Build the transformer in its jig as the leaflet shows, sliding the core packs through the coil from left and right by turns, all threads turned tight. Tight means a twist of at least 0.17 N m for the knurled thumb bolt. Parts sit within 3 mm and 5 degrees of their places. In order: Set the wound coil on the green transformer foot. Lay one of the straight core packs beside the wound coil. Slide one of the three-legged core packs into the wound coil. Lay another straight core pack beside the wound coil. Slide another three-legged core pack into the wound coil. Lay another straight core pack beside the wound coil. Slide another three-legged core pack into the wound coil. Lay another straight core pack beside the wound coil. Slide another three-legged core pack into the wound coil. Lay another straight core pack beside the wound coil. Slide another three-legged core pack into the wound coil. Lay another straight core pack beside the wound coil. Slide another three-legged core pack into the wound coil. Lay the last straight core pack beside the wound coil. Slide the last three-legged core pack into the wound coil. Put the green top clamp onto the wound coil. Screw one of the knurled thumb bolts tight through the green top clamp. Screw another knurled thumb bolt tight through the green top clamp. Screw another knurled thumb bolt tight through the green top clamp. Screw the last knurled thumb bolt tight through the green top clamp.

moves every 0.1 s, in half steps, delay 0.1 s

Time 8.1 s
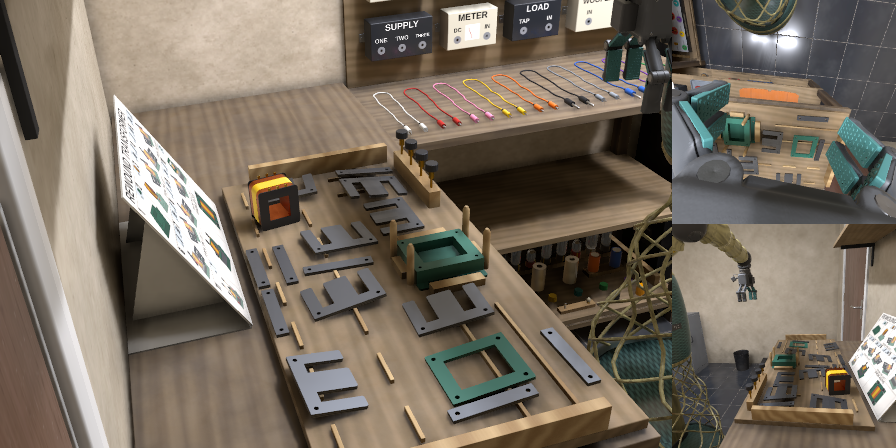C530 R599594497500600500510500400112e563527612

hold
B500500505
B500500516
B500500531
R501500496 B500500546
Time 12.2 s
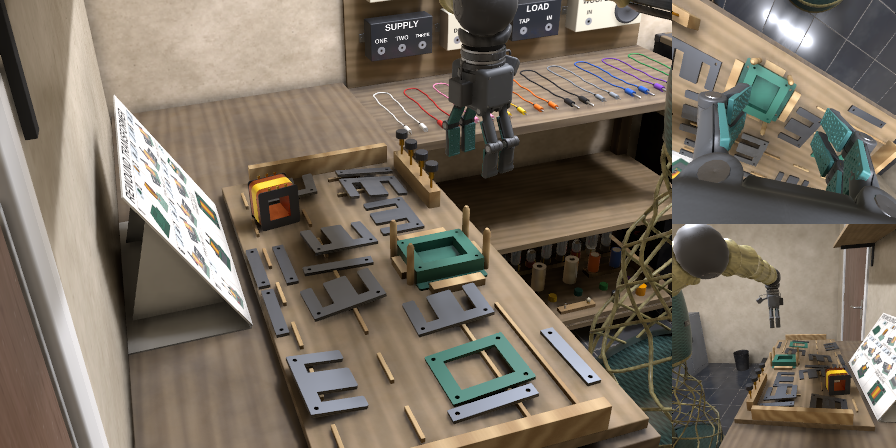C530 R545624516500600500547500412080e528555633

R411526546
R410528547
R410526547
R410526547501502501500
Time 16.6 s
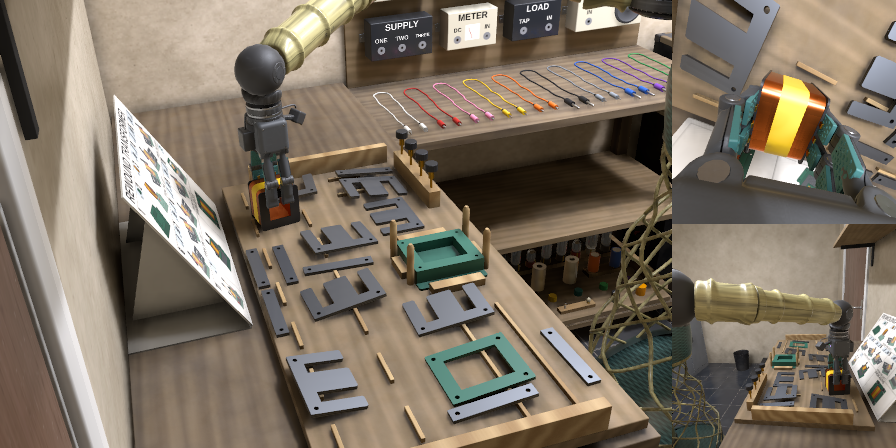C530 R461659562500600500543500409059e529579659

R506458497
R518426489500502500500
R536402479497504500500
R557408465497504500500
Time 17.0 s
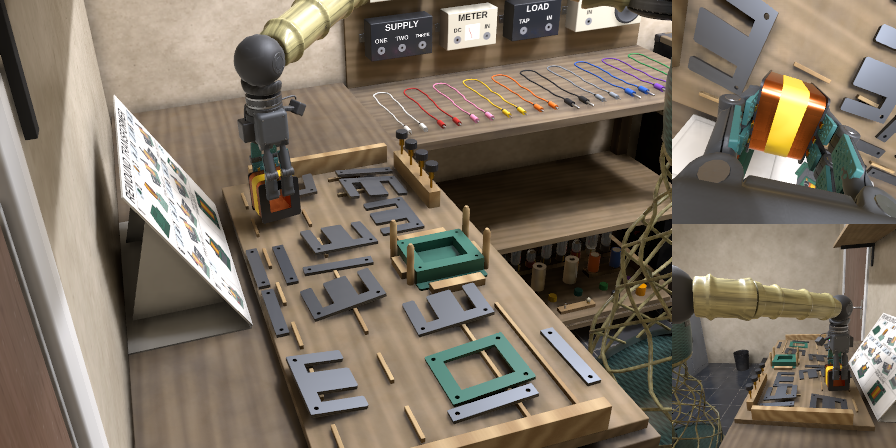C530 R463652562501600500542500409059e529576660

R572432458499504499500
R583458451499504499500e501488499
R587470447497506497500
R591478448497506497500
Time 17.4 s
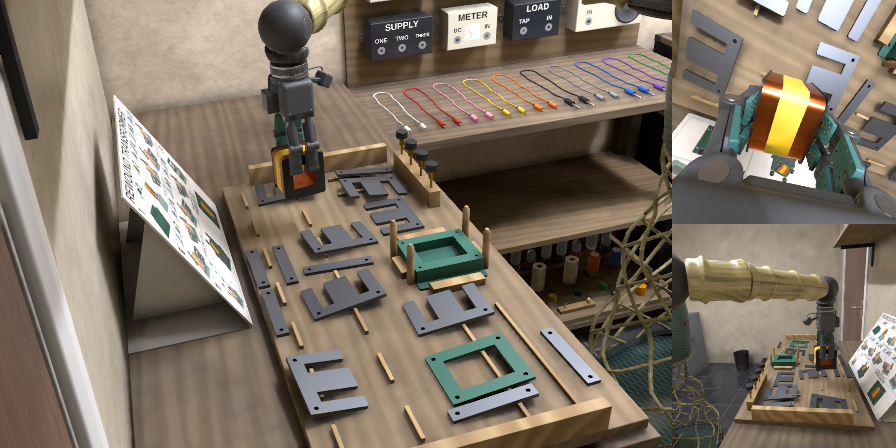C530 R477638553501600498539498408059e530570661

R593478447496504499500
R594480445497504500500
R593480447499504499500
R593480447497504497500
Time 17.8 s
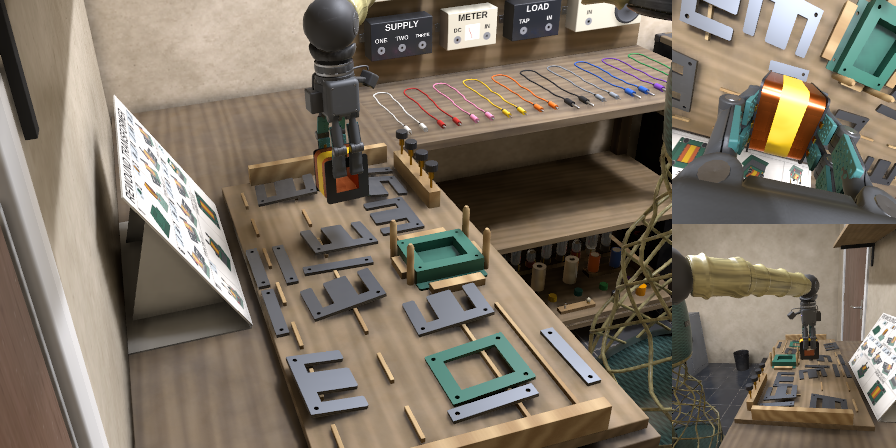C530 R499635540502600496535496406059e530566657

R593480447496504499500
R593484447496504499500e493496469
R591490448497504497500e491500462
R584512450499504499500e491500459
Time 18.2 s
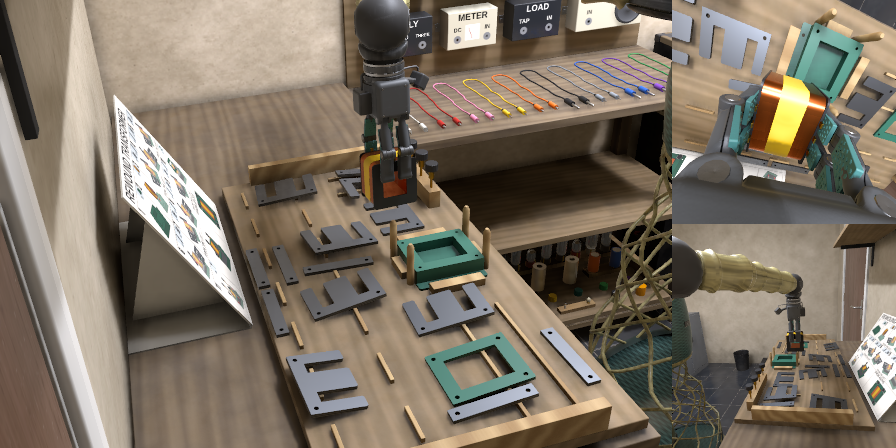C530 R516633531502600494532493406059e529565653

R577534454499504499500e491506459
R557554468497504497500
R532558483
R514546494497502500500
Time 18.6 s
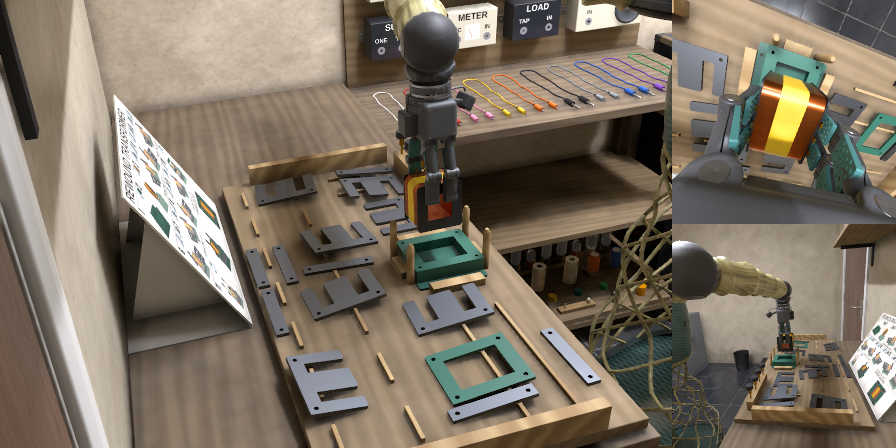C530 R532641521503600493529492405059e527567645

R506530497
R501510499
hold
hold
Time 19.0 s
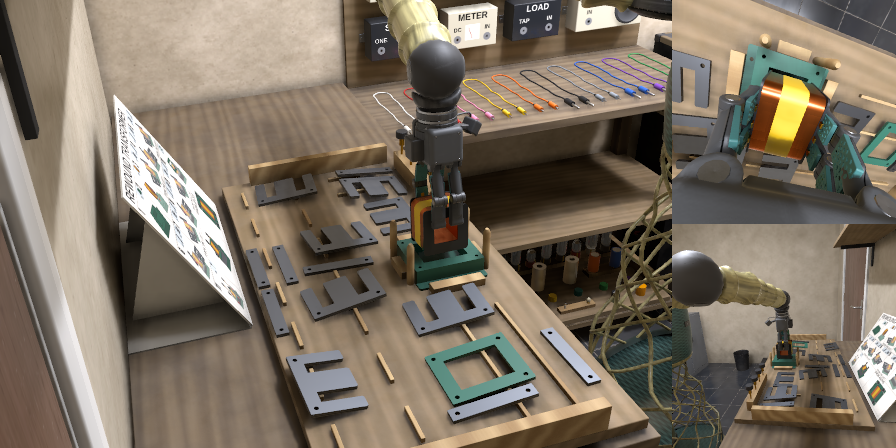C530 R534649520503600492528491405059e526570643

R501498501
R503504503
R503506503
R501502501
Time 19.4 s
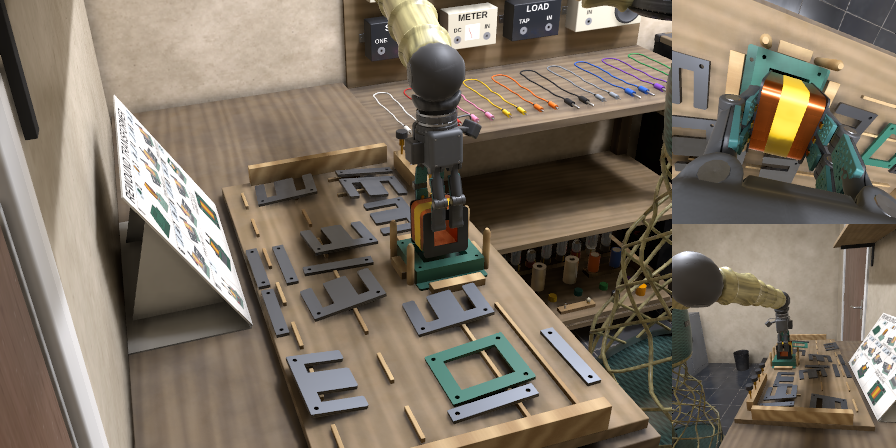C530 R534651521503600491528491405059e526571643

R501498501503500500500
R500496503
R501496499506500503500
R503496494510500504500
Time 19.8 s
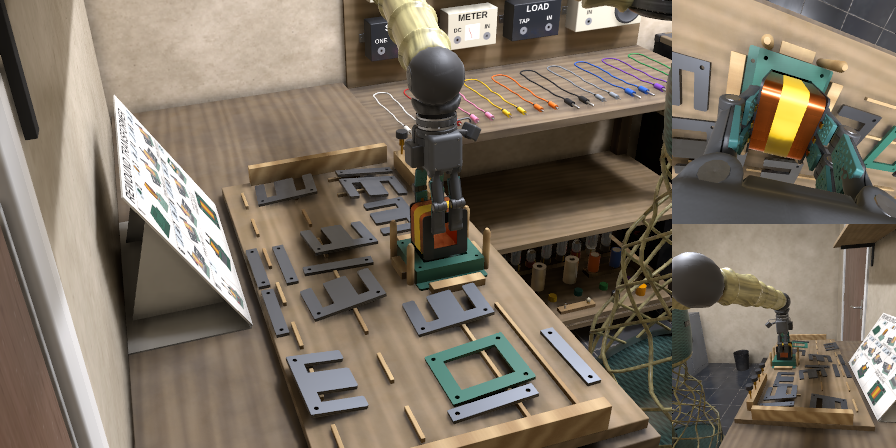C530 R534652521502600494528493404059e526571642

R504498493511500502500
R504500496509500502500
hold
R501492499
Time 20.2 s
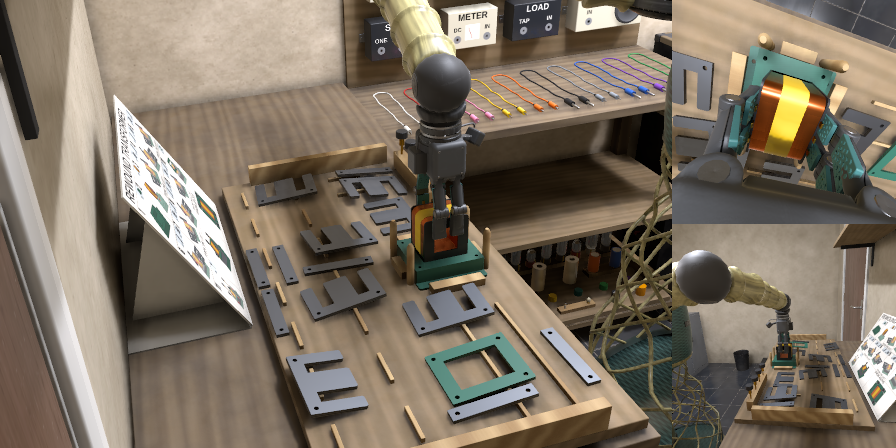C530 R534653520501600500528500404059e526569637

R501492499
hold
R501494499
R501500499
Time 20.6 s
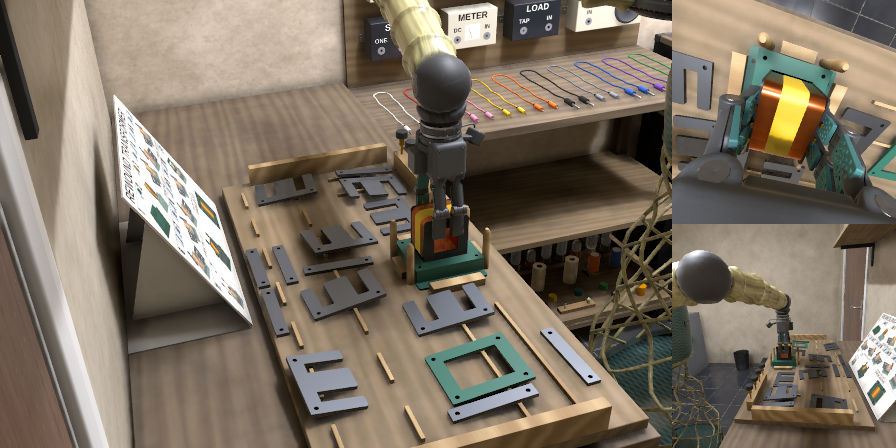C530 R534653520501600500528500404059e526569637

R501508499
R503510500
R503506500
hold
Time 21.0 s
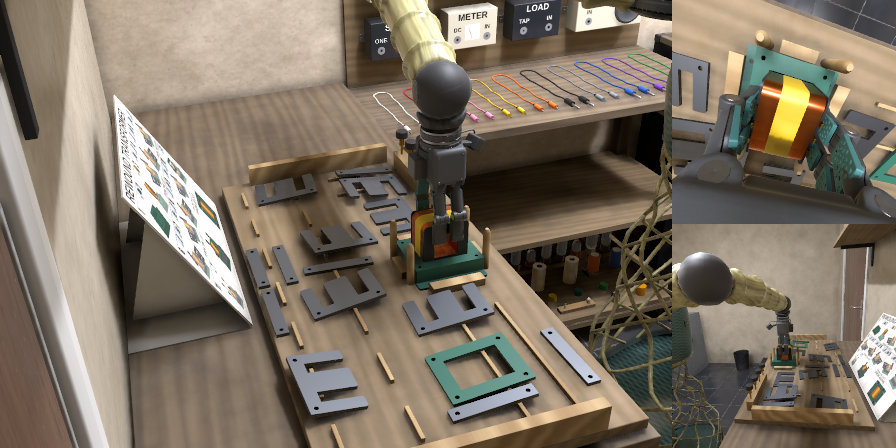C530 R534656520501600500528500404059e526570636

hold
hold
R501500499500500500516
hold
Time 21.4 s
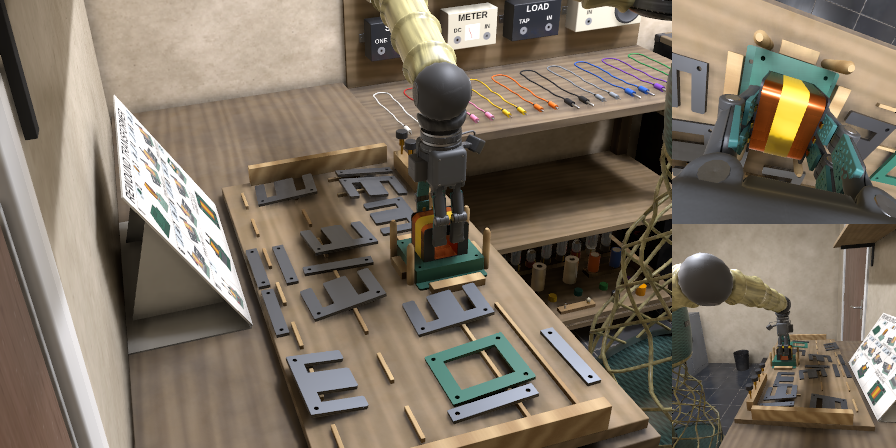C530 R534656520501600500528500404059e525571636

hold
hold
hold
hold
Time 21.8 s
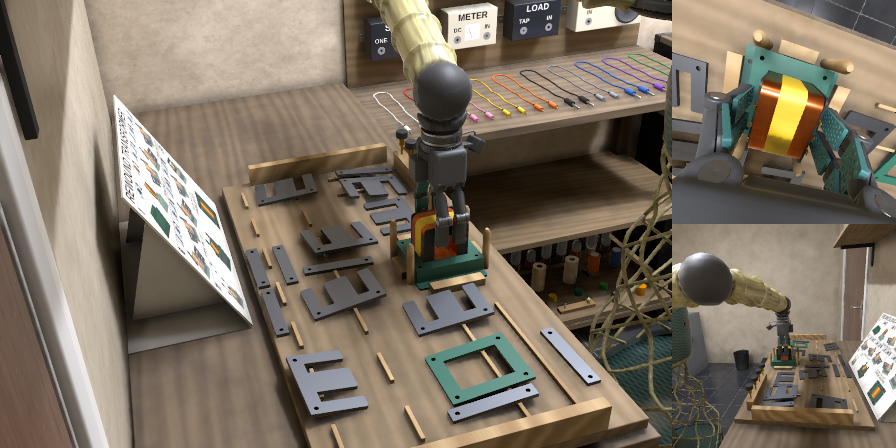C530 R534656519501600500528500404075e525571636

hold
R500482500
R500460500
R497432500500502500500e505476507
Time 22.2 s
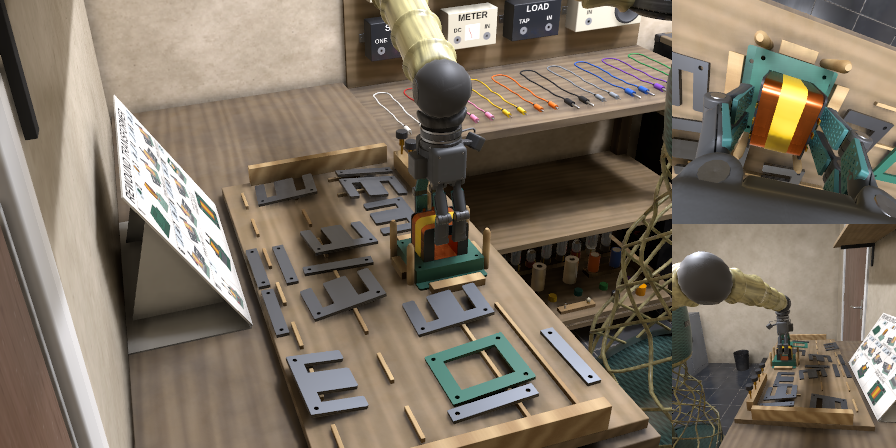C530 R534652520501600500528500404075e526569637

R486420498500508500460
R453444492500526500460
R423484489500546500460
R406514487501558499460
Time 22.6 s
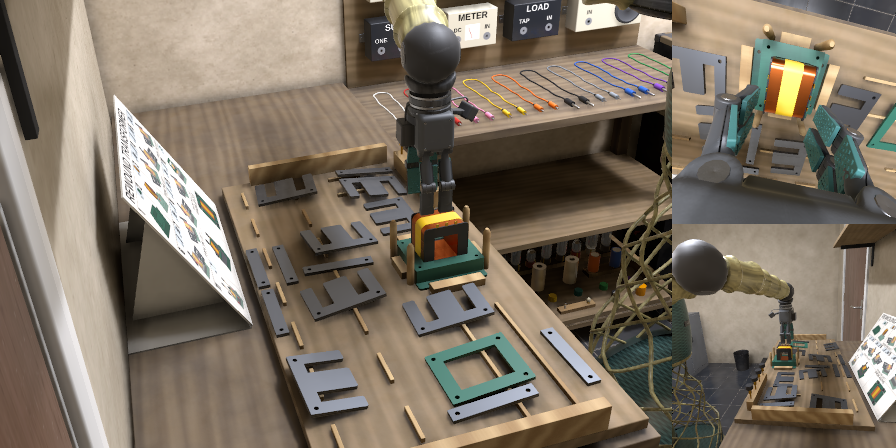C530 R527641519500600500515500401052e527564638

R402528488500560500461
R405532488501558501500e495520476
R405532488500558503500e495522473
R405534488499558501500e495522470
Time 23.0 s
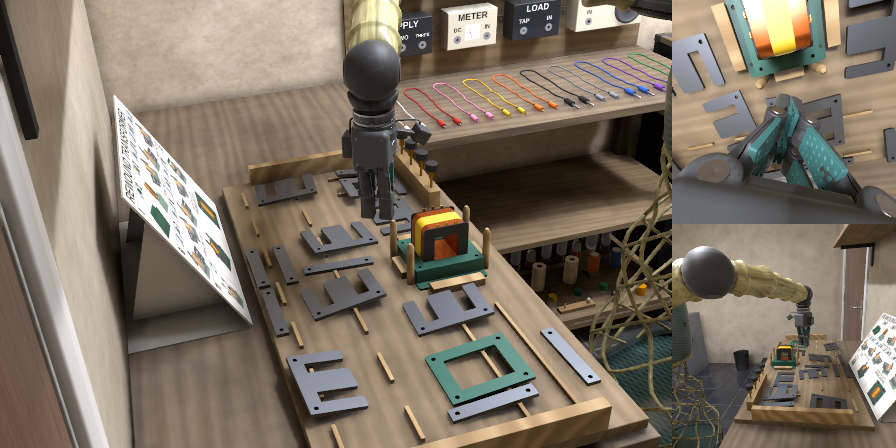C530 R506646516501600501471501404000e526567633

R405532488499558501500e494524465
R405532488500560503500
R405534488500560503500
R403534487500558503500
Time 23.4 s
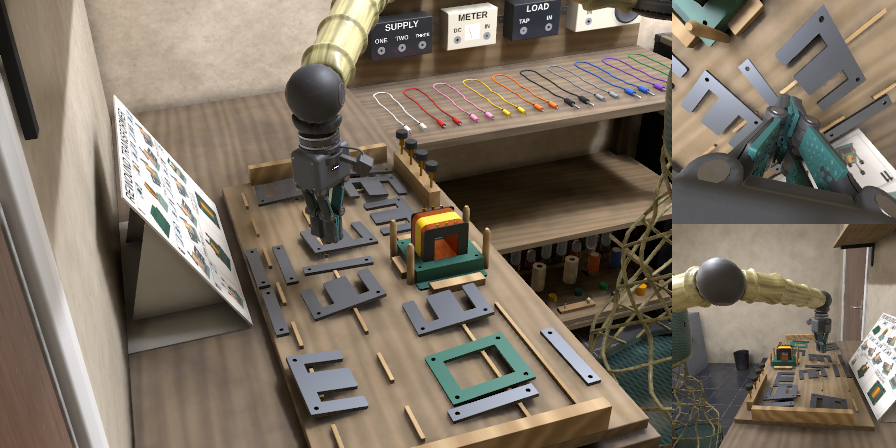C530 R482654513501600500428501430000e525573623

R406534487500556503500
R415528489500552503500
R429524491500546503500
R450518492500532503500
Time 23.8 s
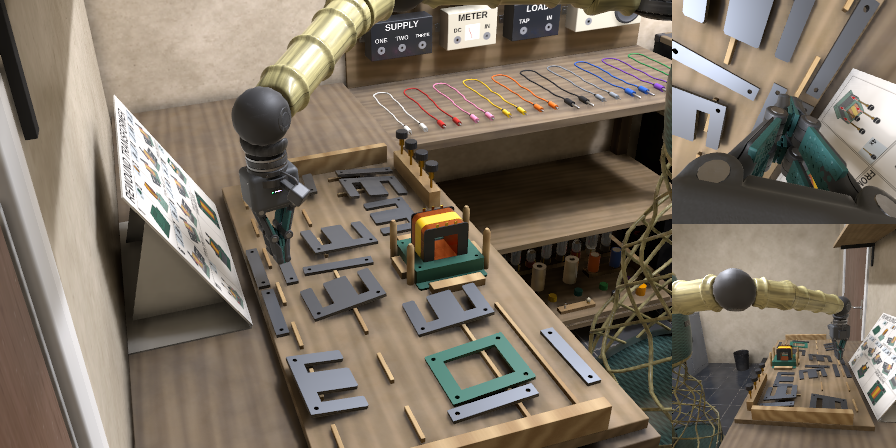C530 R464661511502600500407502463000e525579611

R469512496500520503500
R486506498
hold
R500498500499500501500
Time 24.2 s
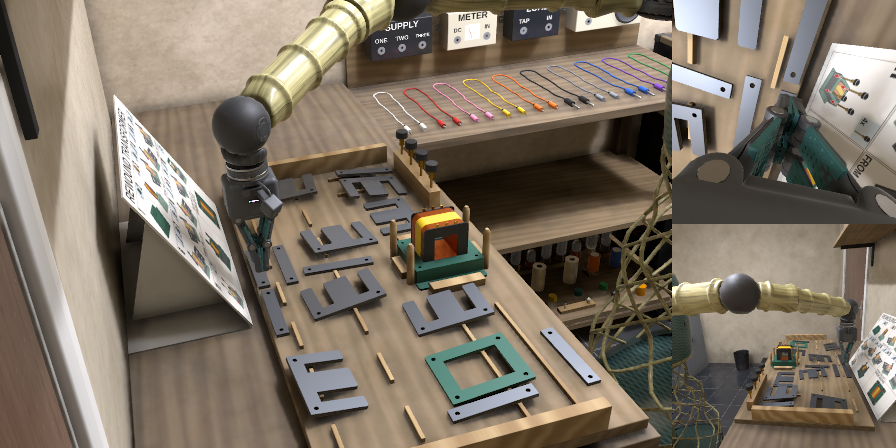C530 R459662511501600500404501471000e525580608

hold
R501500499
R501500499
R501500499
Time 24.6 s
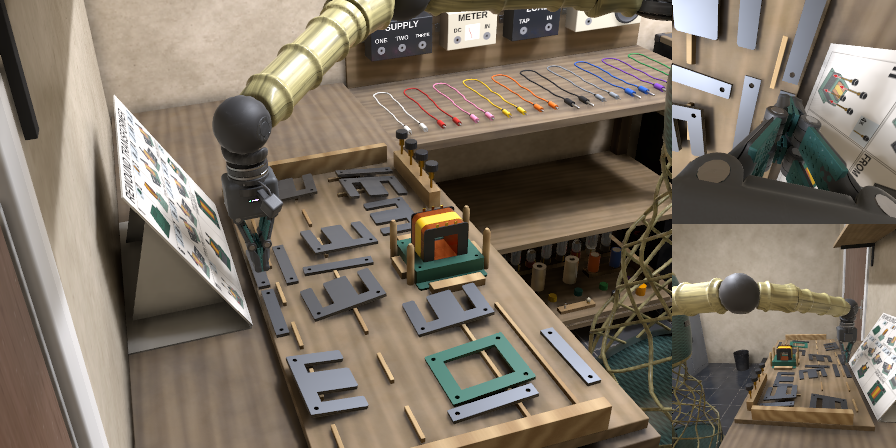C530 R459662510501600500404501472000e525580608

R499500499
hold
hold
hold
R501512501
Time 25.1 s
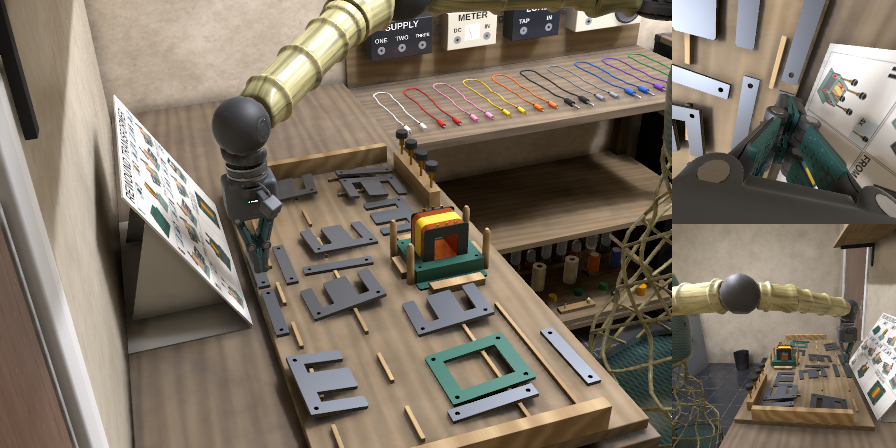C530 R459663510501600500404501472000e525580608

R503526503
R503532503
R501528501
R501524499
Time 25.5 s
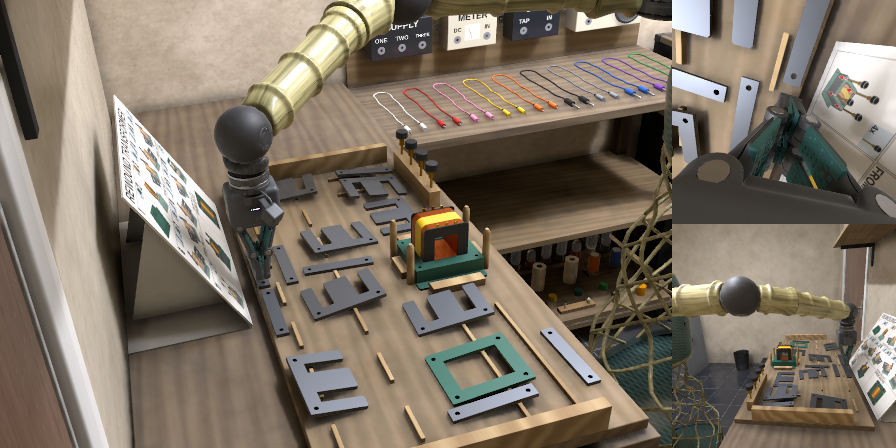C530 R459667511501600500404501471000e525582608

R501518499
hold
R500508500501502499500
R497508506501508499500
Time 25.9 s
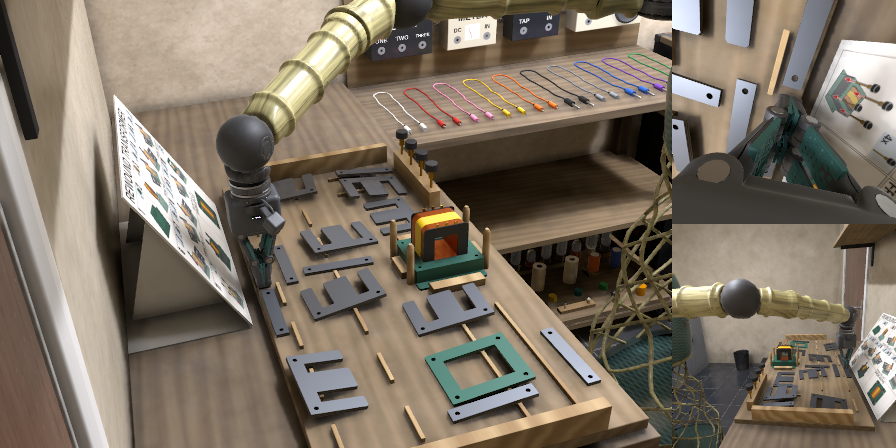C530 R459670511500600500404500472000e525584607

R493508510500512500500
R489508515500516500500
R489508515500518500500
R488508516500518500500
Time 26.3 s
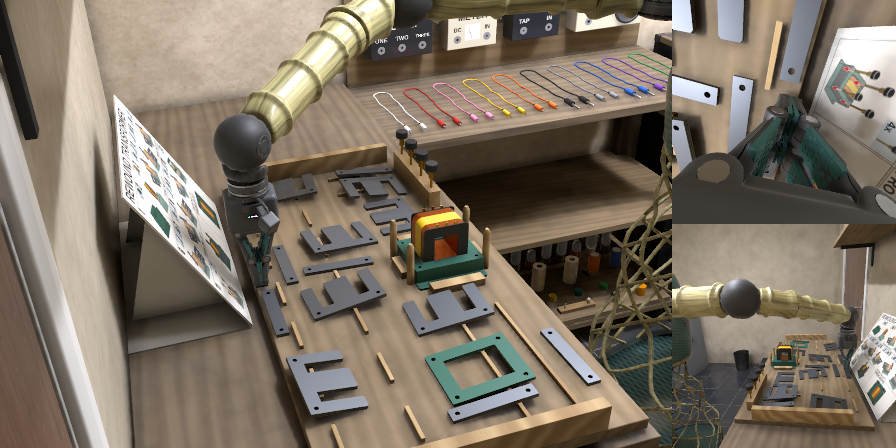C530 R458670512501600500402501479000e525584608

R489508517500516500500
R491508516500516500500
R491508516500516500500
hold
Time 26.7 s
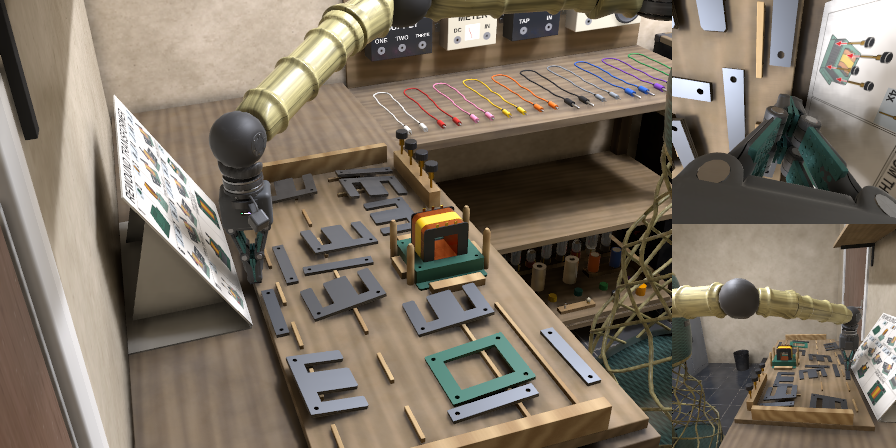C530 R456670515500600500400500491000e525584609

R496508507
R499508504
hold
R500506503
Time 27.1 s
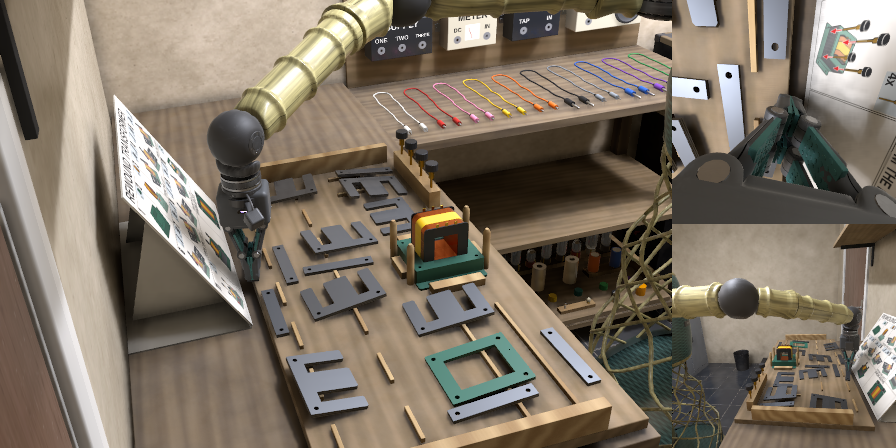C530 R455670516500600500400500495000e525584610

R500492511
R500476527501500499524
R498470558
R498478585
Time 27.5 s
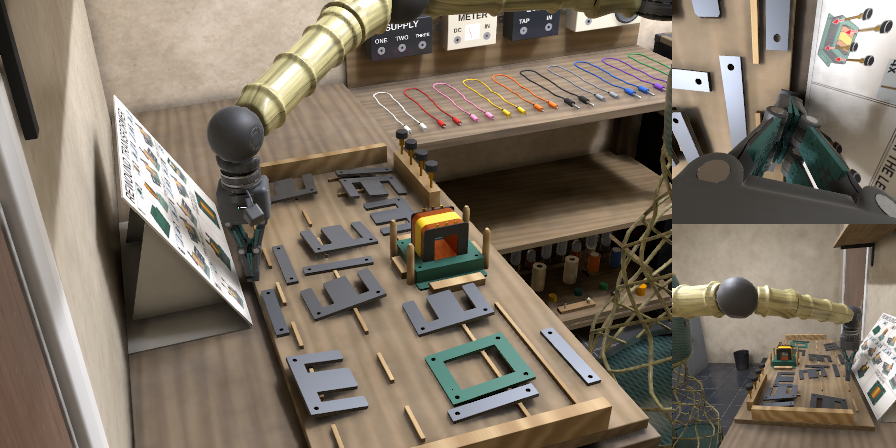C530 R455668519501600501400501495003e525582613

R498490593
R498502585
R498504561
R500502538
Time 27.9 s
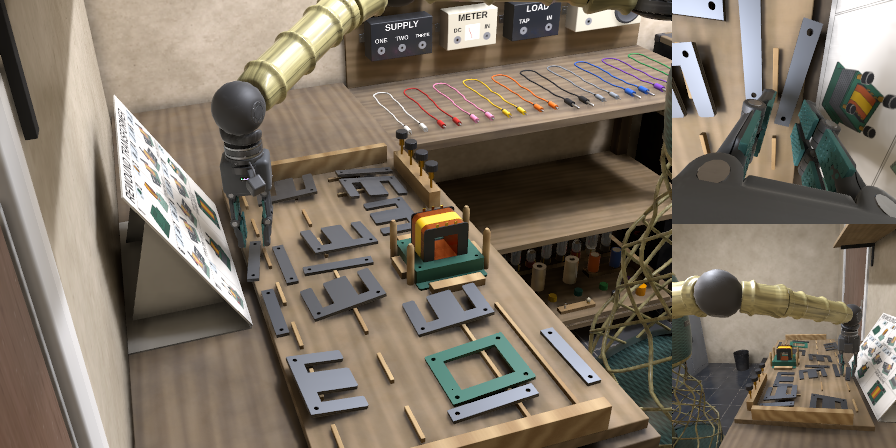C530 R454666538500600500400500495030e524579631

R501500517
R499500510500502500500
hold
hold
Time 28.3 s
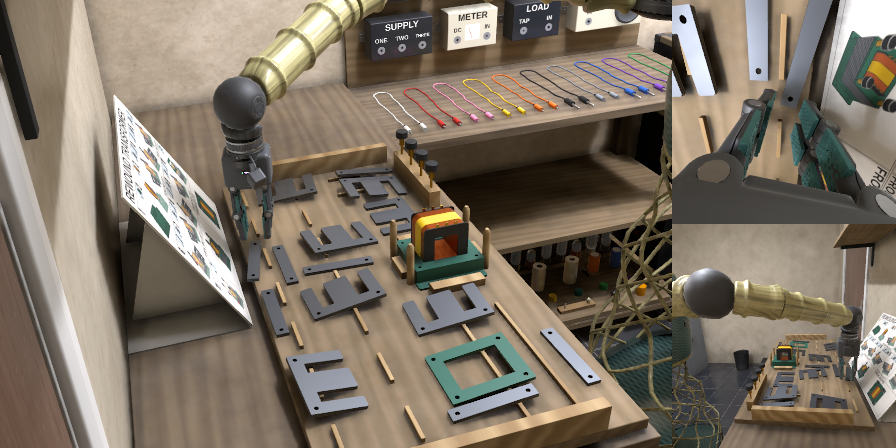C530 R454666543501600500400501496030e525579636

hold
R501498496
R501504496500498500500
R497516497500494500500
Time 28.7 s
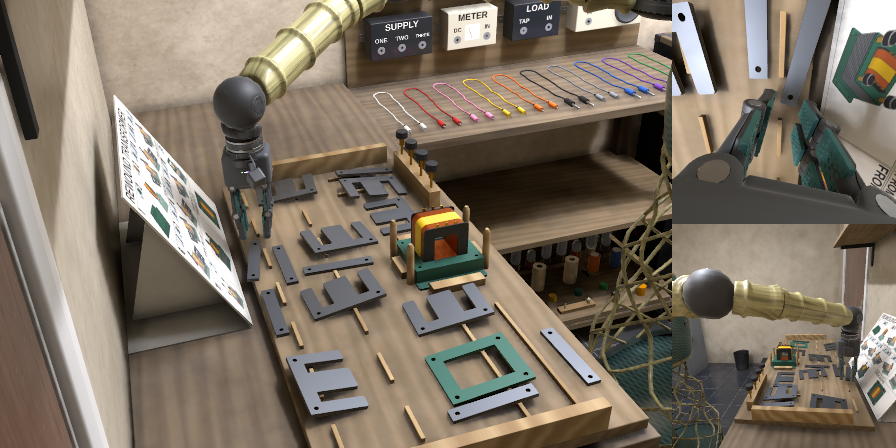C530 R454666543501600500400501496030e525579636

R496522499500494500500
R499520499
R500514500
hold
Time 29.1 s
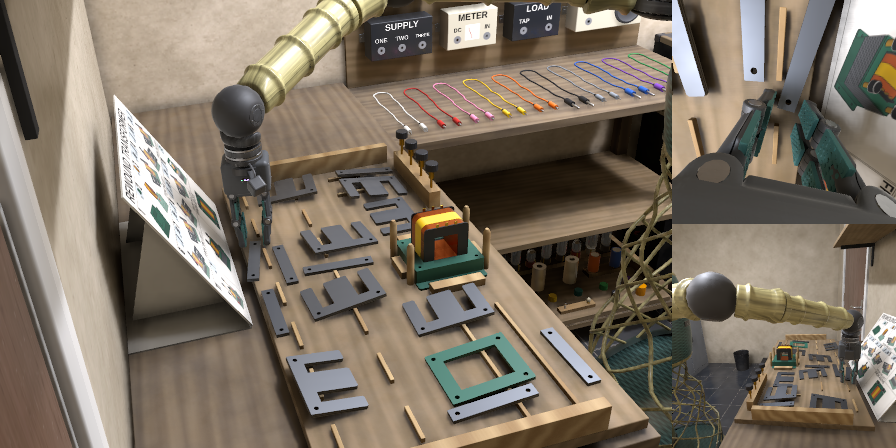C530 R453670543501600500400501493030e524581634

hold
R503500500500500500480
hold
hold
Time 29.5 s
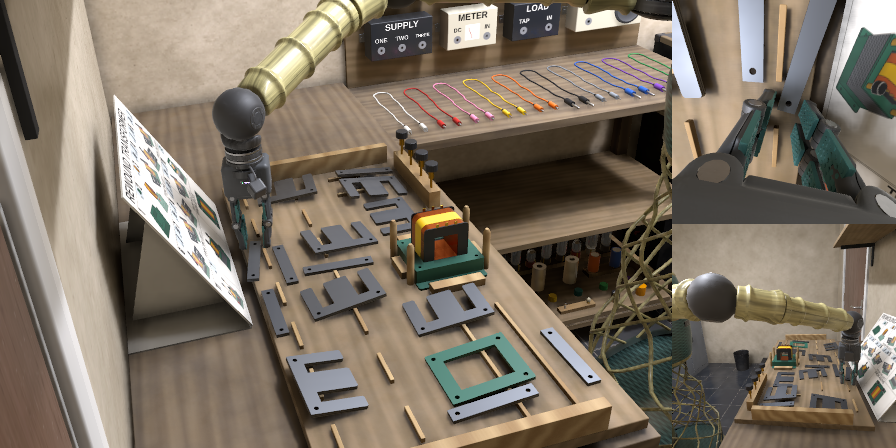C530 R454671543501600500400501493025e524581634

hold
hold
hold
R500482500
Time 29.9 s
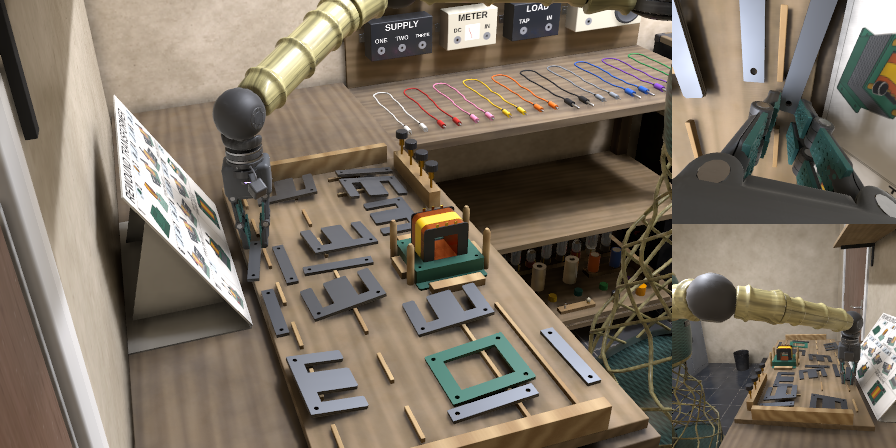C530 R454671543501600500400501493019e524581634

R506462500500504500500
R534448496500518500500
R566448493500530500500
R587456491500536500500e509470546
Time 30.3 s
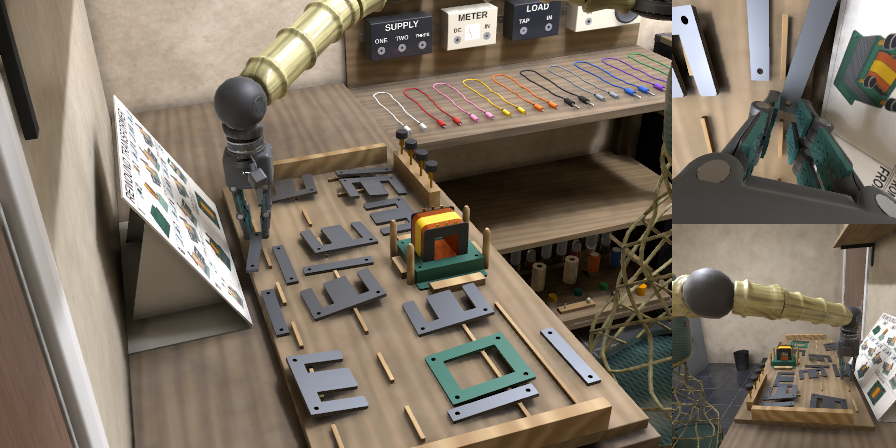C530 R456665543501600500400501499019e525577637

R596464493500536500500
R600468492500536497500
R600468492500538497500
R602468490500538497500
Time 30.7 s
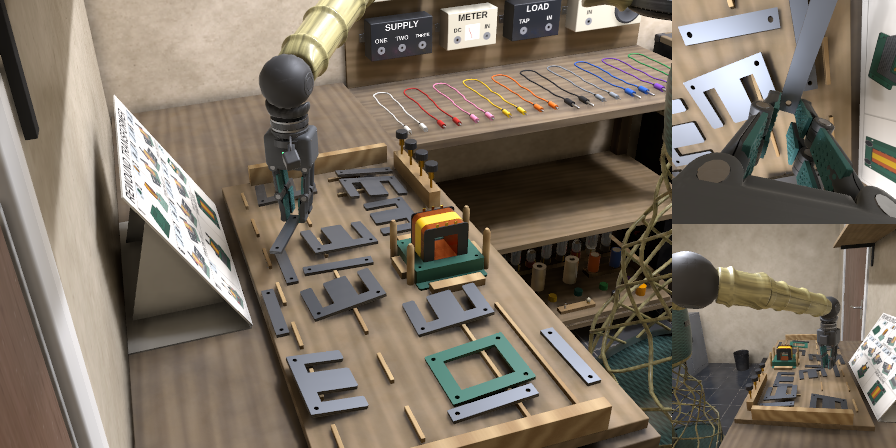C530 R476656541500600500403500526019e527570646

R602468490500538497500
R599468490500536497500
R599468490500536500500e508480518
R600468492500536500500
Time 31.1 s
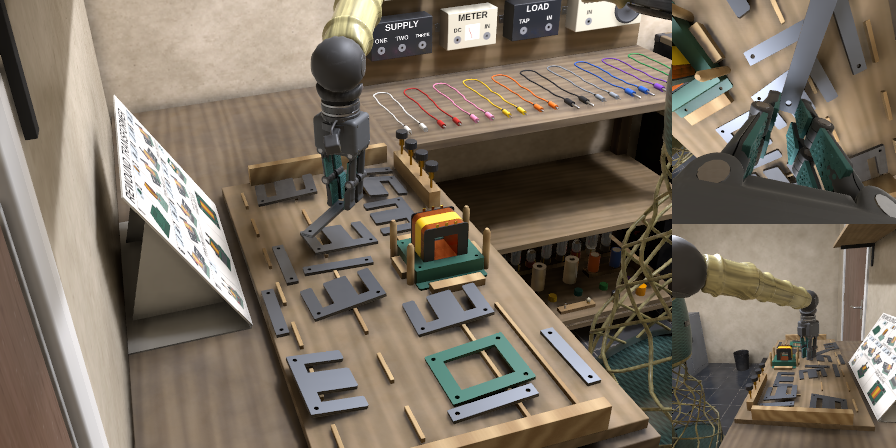C530 R501649539500600500416500555019e529563653

R600468492500536497500
R600468489500538497500
R600468489501538499500
R600468489500536500500
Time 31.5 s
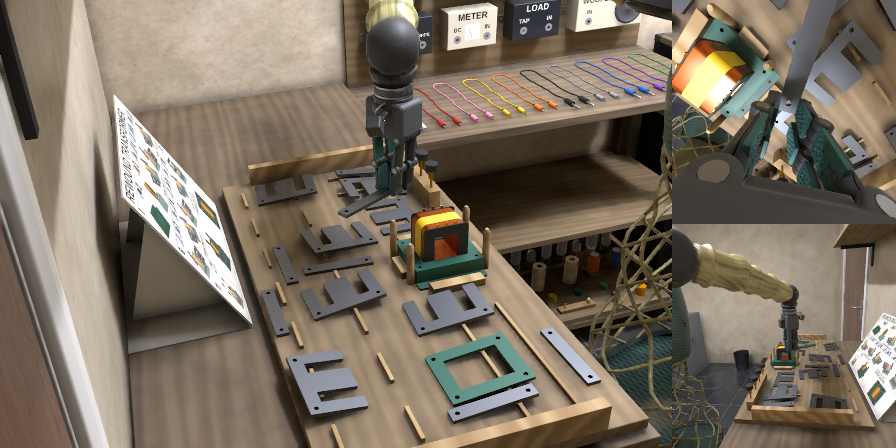C530 R519643538500600500432500574019e531558654

R600470489499536499500e504478493
R596482491500536497500e501486490
R583500492500536497500
R551534495501532499500
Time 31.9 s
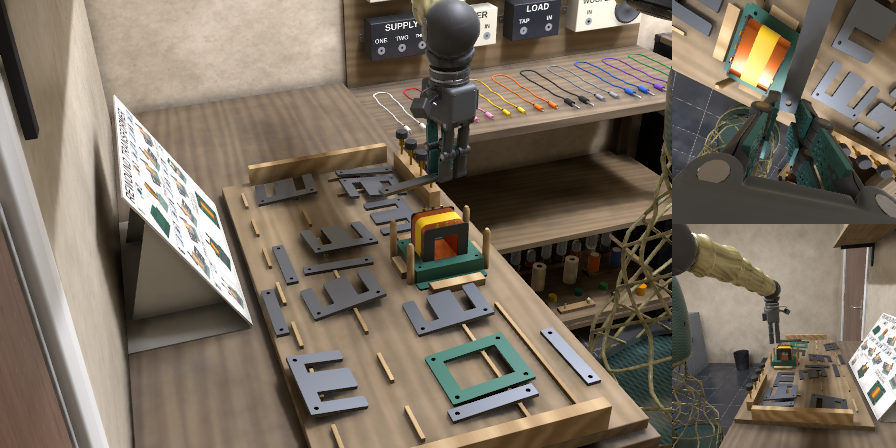C530 R543637536500600500458500591019e532552652

R520560496500524500500
R501558499
R500536500
R501516501500502500500
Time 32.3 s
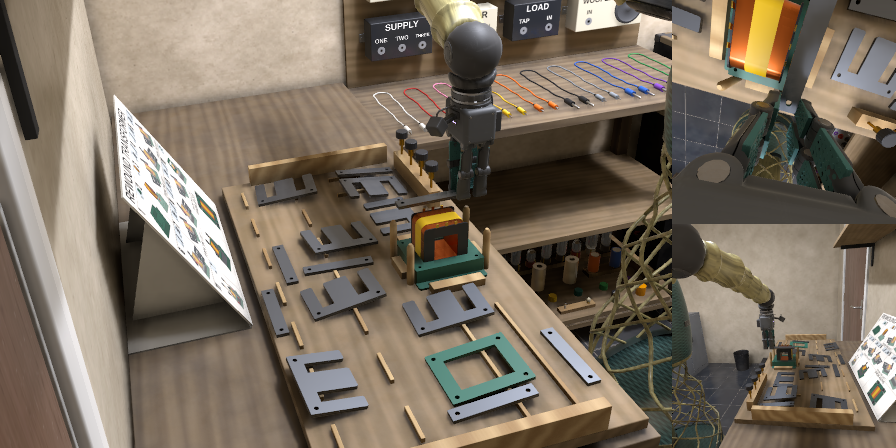C530 R547647535501600500471500596019e530555649

hold
hold
R501508496
R503516494
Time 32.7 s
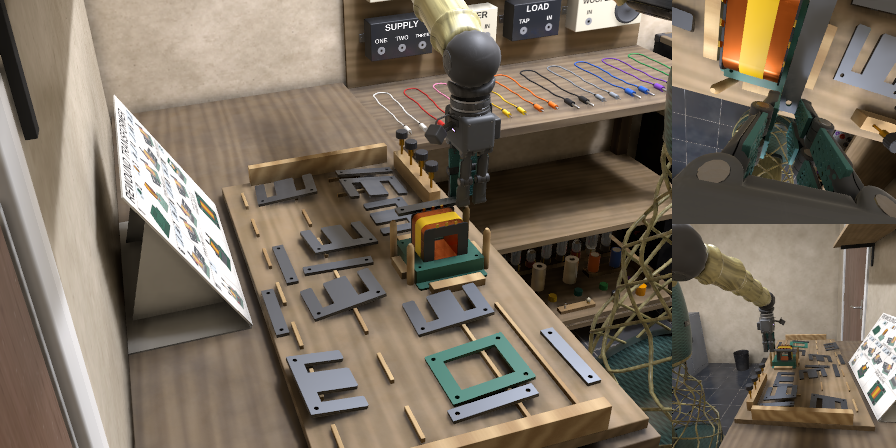C530 R547649535501600500472500596019e530556648

R503522494
R503526497499500501500
R500536500
R501544501e493528493
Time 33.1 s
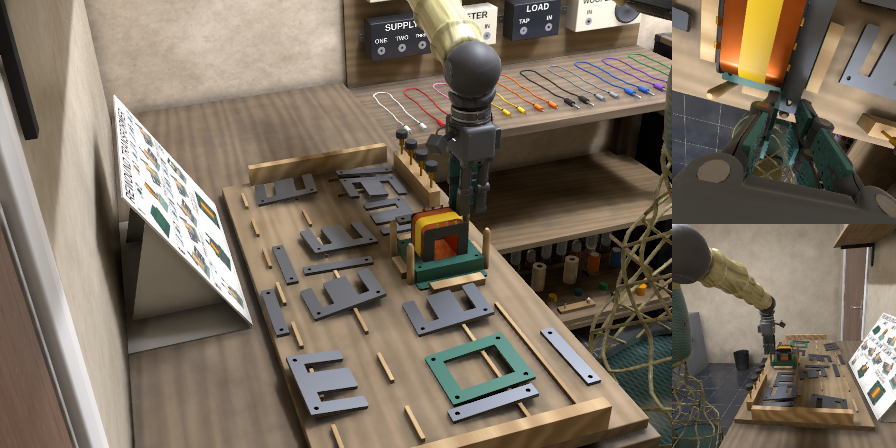C530 R548654534500600500472500596019e529558647

R501538499
R501526499
R503516497
R503512497
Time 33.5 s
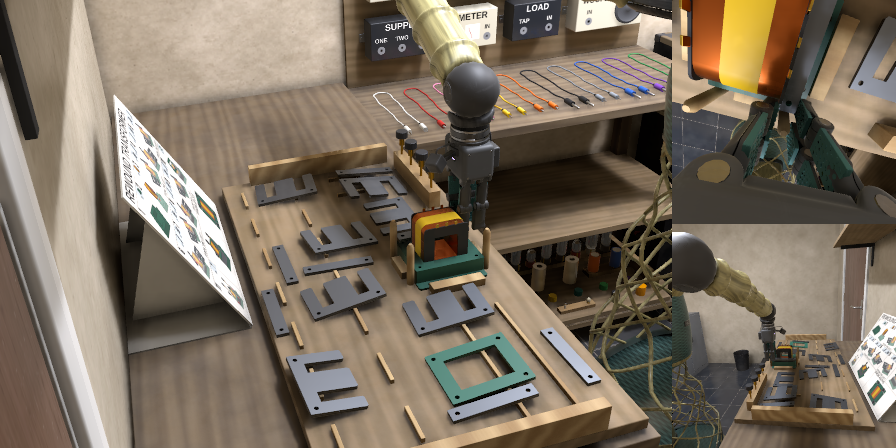C530 R547662534501600500472500596019e528562645

hold
hold
hold
R501500499500500500510
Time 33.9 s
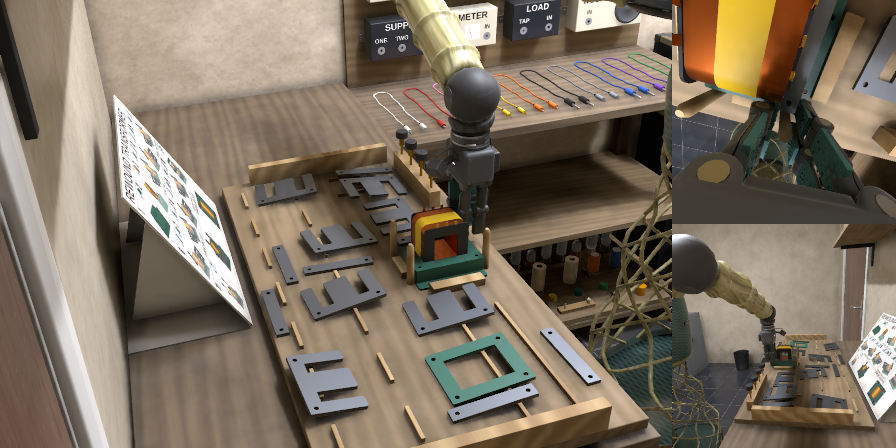C530 R548664534500600500472500596019e528563644

R501500499500500500506
hold
hold
hold
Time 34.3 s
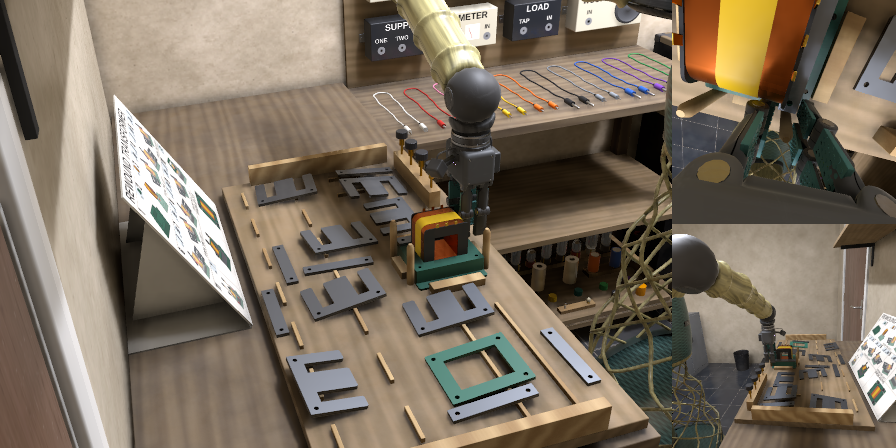C530 R548664534500600500472500596025e528563644

hold
hold
R501480501
R501456501
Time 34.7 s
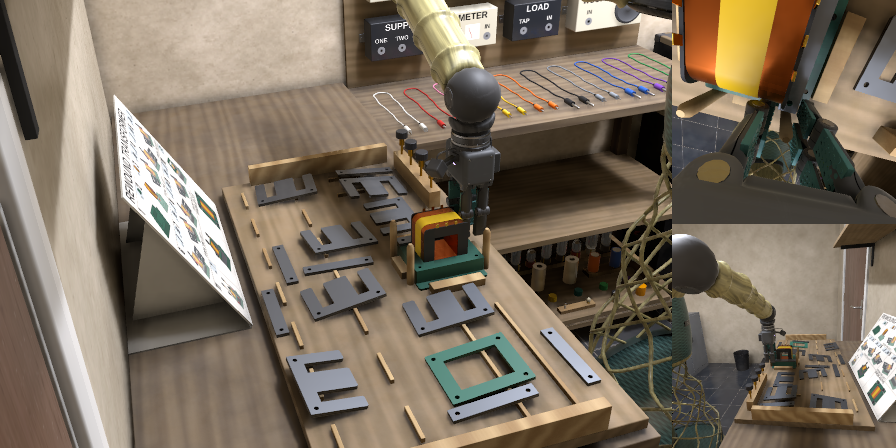C530 R548663534500600500472500596025e528562645

R501428499
R497408500500502500522e513460518
R482408511501512499500e517462526
R461424524504524496500e516474536
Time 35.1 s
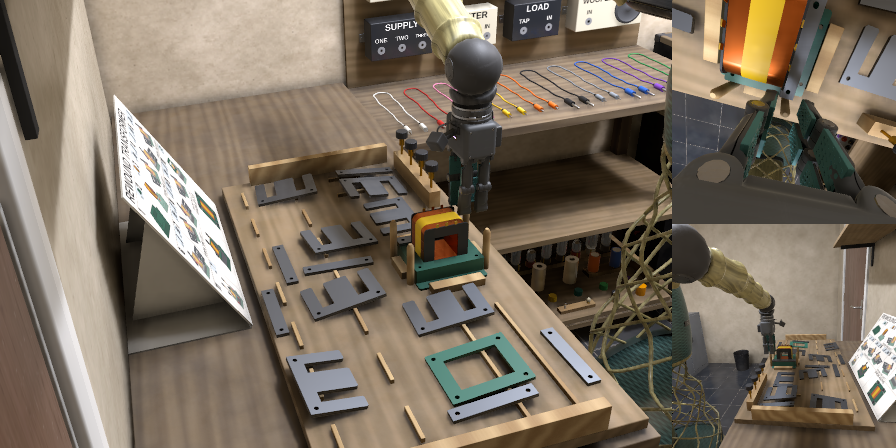C530 R547647534500600499474501596039e531554650

R435462538504538496500e513492545
R417500549504548496500e509512546
R410520553505552494500e506524546
R410522553504554493500
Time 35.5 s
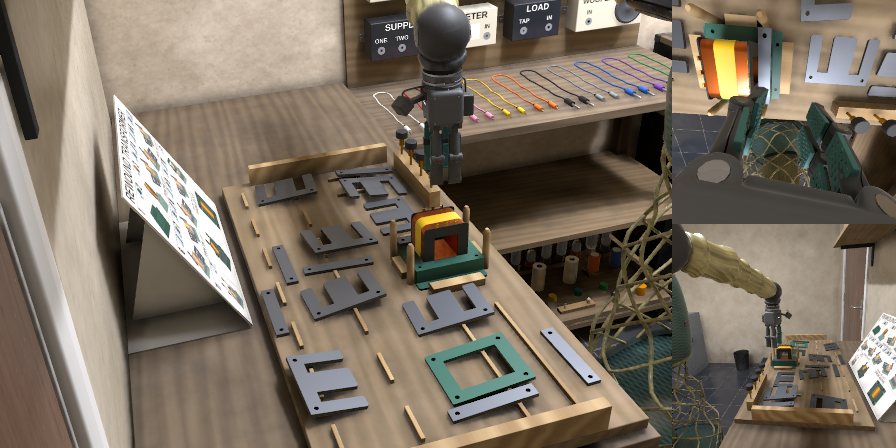C530 R535640542503600501499499600047e533554658

R412520554503554494500
R412518554503552494500
R411518552501552496500
R409520552501552496500
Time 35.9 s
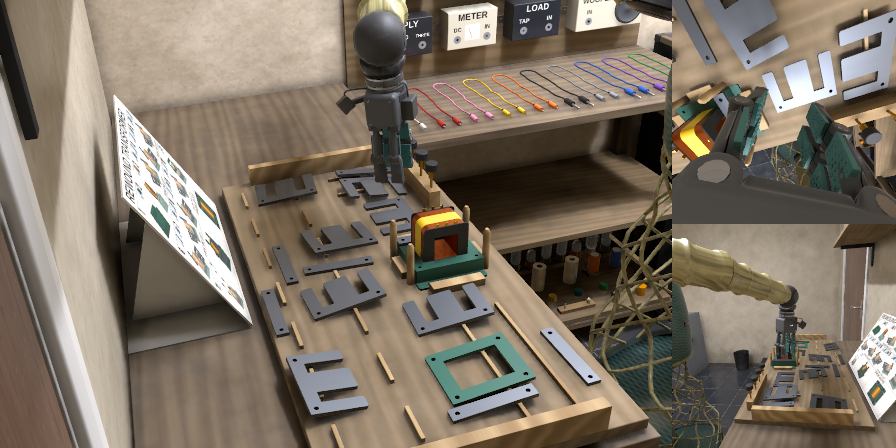C530 R515645554510600501538495592047e534559667

R410518553500554494500
R413518553500552494500e505524527
R411520552498552496500
R411520552498552496500
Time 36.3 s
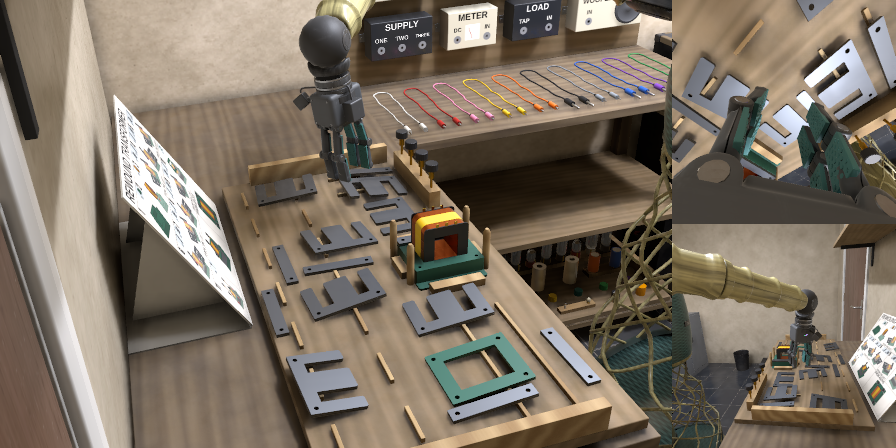C530 R495649565514599496571492570047e536563673

R411518552498552496500
R413518550497552497500
R420520546497548497500
R434524539497540497500
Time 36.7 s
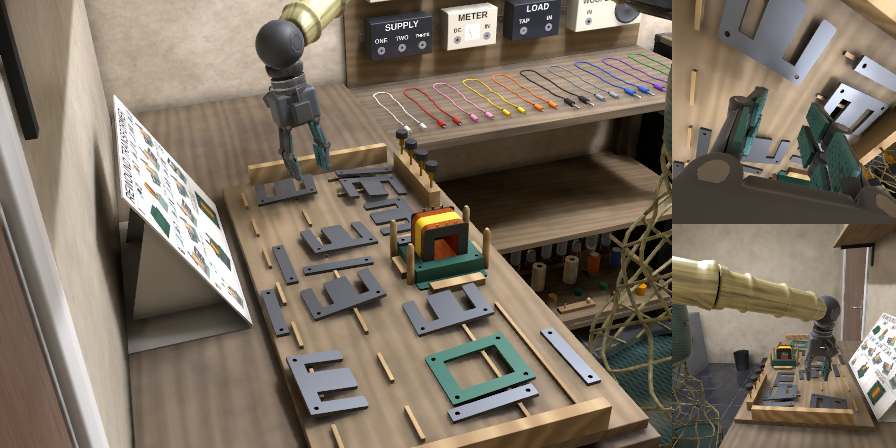C530 R475653577515598489592490537047e536567676

R459524524497522500500
R479524511
R493512502
R500502500501500501500
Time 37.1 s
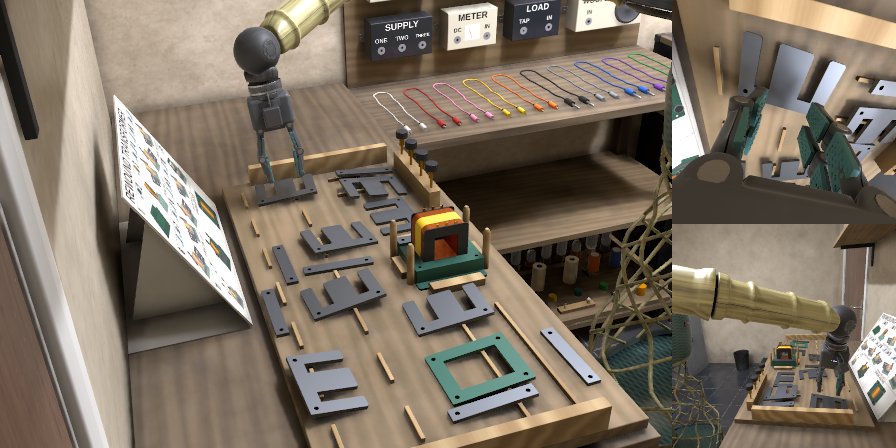C530 R465659583514598484597489519047e536570676

hold
hold
hold
hold
R501512499
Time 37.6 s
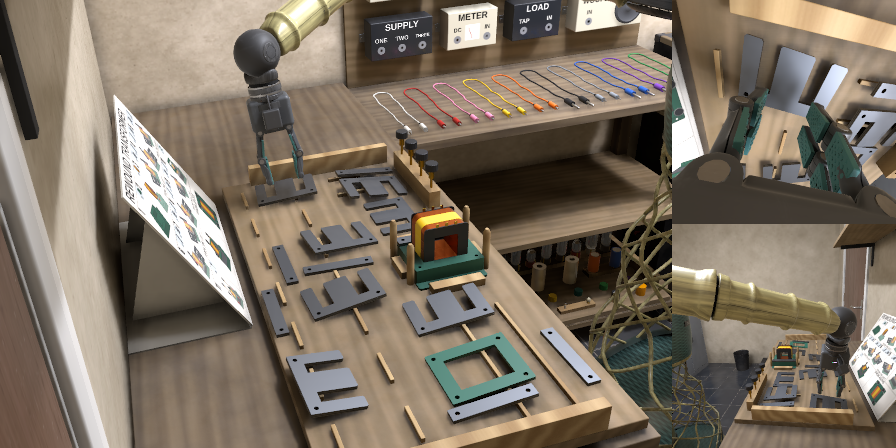C530 R465659583514598484598489519047e536570676

R501526499
R501532499503500500500
R501528499
R501522499e497516497
